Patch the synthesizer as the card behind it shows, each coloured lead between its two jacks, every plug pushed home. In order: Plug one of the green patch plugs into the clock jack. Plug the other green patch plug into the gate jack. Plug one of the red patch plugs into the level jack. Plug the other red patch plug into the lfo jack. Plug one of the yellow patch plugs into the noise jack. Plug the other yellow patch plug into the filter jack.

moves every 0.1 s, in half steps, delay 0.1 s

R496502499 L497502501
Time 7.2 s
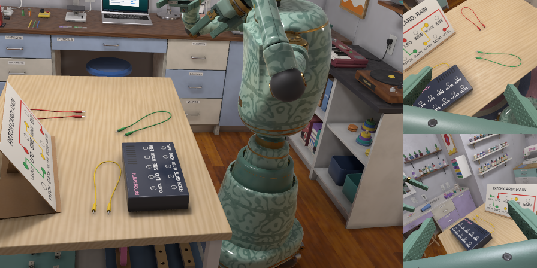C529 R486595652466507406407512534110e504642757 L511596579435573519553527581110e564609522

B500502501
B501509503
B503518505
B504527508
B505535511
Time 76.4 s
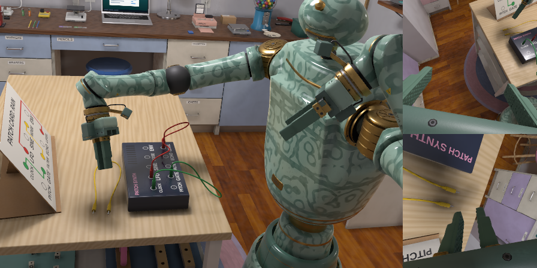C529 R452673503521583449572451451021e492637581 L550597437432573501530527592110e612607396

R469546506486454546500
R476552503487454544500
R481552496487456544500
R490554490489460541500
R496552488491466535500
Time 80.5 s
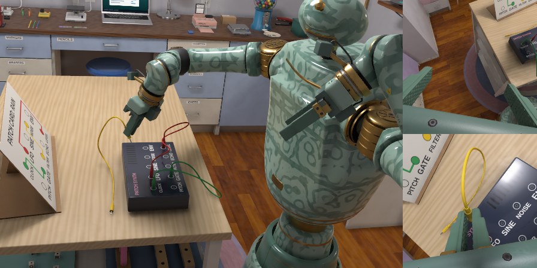C529 R466660535456590509545513589009e491628601 L550597437432573501530527592110e612607396

R547532583536492544500e491422506
R537554564529496539500e485420465
R518570537524500533500e479436425
R507572514519504525500e477452395
R501564503513504516500e484474395
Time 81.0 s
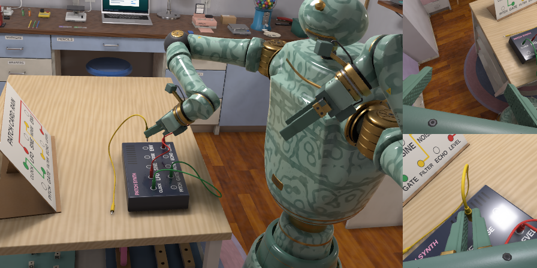C529 R477672551427562529538502593009e489615600 L550597437432573501530527592110e612607396

R497548501508502510500
R497530501 L494498505
hold
hold
hold
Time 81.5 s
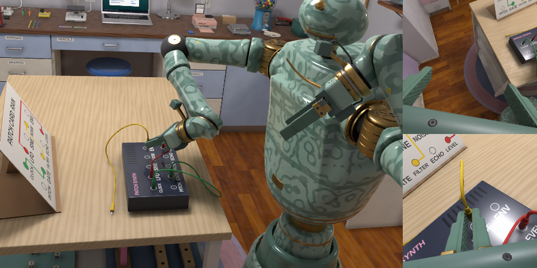C529 R478678551424557532538500592009e488616594 L550597437432573501530527592110e612607396

hold
R494518501
R494530501501500498500
R494528501
R494520501
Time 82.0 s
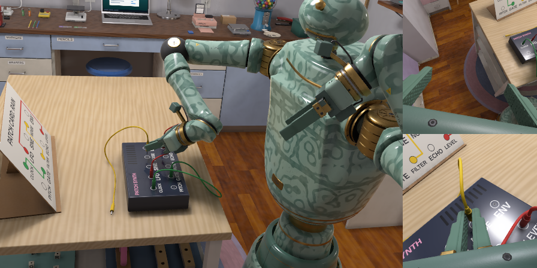C529 R478681551424557532539499592009e488618594 L550597437432573501530527592110e612607396

R494516501
R494516501
R494516501
R494516501
hold
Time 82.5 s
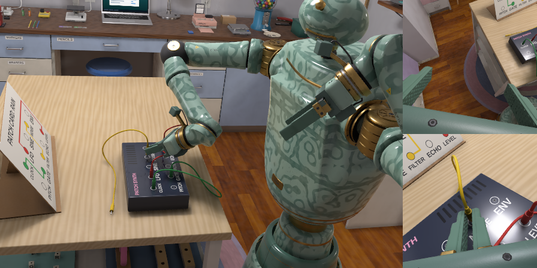C529 R478684551424557532539499592009e489620593 L550597437432573501530527592110e612607396

R494510501499500497500
hold
hold
hold
R494514501
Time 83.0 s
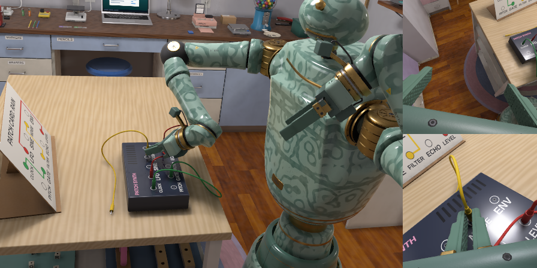C529 R478684551424557532539499592009e489620593 L550597437432573501530527592110e612607396

R494522501
R494528501
R494532501
R494530501
R494528501
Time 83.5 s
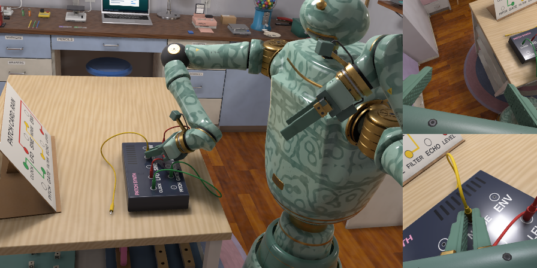C529 R478686551423555533539499592009e489622591 L551597437432573501530527592110e612607396

hold
hold
hold
hold
hold
